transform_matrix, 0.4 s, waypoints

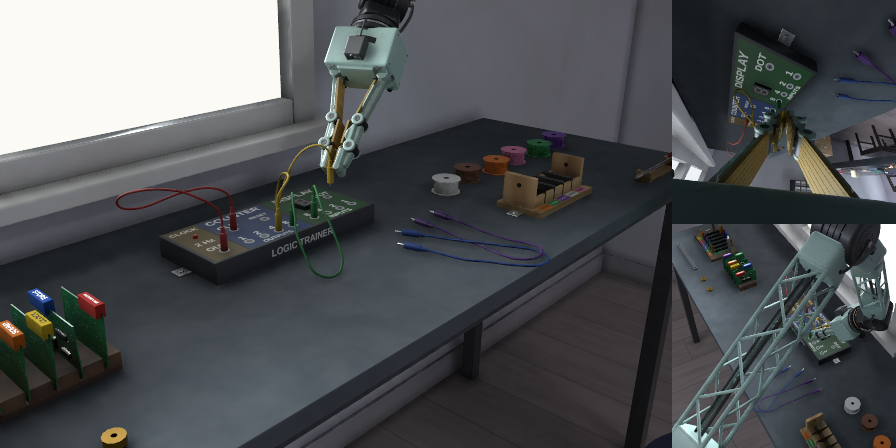R 500 -650 121, 64 23 -74, -33 94 1, 9. Camera 1311 154 466, -66 -65 -37, -70 71 -1
matrix: -0.697 -0.331 0.636 0.500 -0.235 0.944 0.233 -0.650 -0.677 0.013 -0.736 0.121; gripper: 0.009

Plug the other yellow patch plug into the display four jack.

matrix: -0.687 -0.337 0.644 0.504 -0.252 0.942 0.223 -0.652 -0.682 -0.009 -0.732 0.096; gripper: 0.000
